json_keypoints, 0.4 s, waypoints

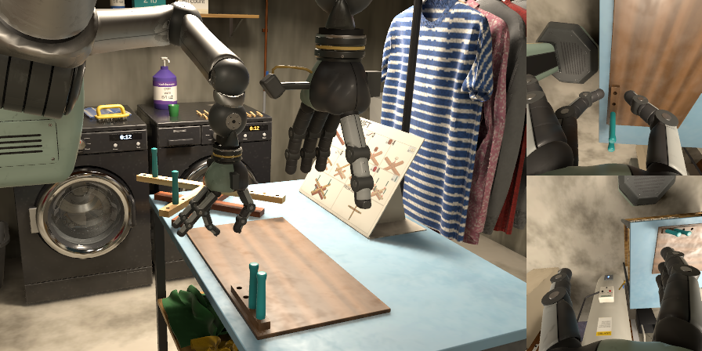R 415 -337 379, 0 0 -100, 0 100 0, 126, tips 0 -75 145, 23 74 147, 0 74 147, -23 74 147. L 421 106 139, 0 1 -100, 100 1 0, 29, tips 0 24 145, 23 -103 129, 0 -22 146, -23 -103 129. Base. Camera 82 -922 580, 36 89 -29, 93 -37 2
{"right": {"points": [415.0, -337.0, 499.2, 414.8, -410.0, 379.2, 414.8, -263.9, 379.2], "thumb": [0.0, -75.3, 145.1], "index": [23.0, 73.6, 146.7], "middle": [0.0, 73.6, 146.7], "ring": [-23.0, 73.6, 146.7]}, "left": {"points": [421.7, 104.7, 258.6, 445.9, 105.9, 138.5, 397.0, 105.4, 138.6], "thumb": [0.0, 24.2, 144.6], "index": [23.0, -102.7, 129.1], "middle": [0.0, -22.4, 146.3], "ring": [-23.0, -102.7, 128.9]}, "base": [0.0, 0.0, 0.000]}

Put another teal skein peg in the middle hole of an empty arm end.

{"right": {"points": [415.0, -337.5, 499.1, 414.8, -410.6, 379.1, 414.8, -264.5, 379.1]}, "left": {"points": [430.8, -41.6, 262.2, 455.4, -40.8, 142.2, 406.4, -41.2, 142.1], "thumb": [0.0, 24.4, 144.6], "index": [23.0, -102.7, 129.2], "middle": [0.0, -23.1, 146.5], "ring": [-23.0, -102.8, 128.9]}, "base": [0.0, -0.1, 0.000]}
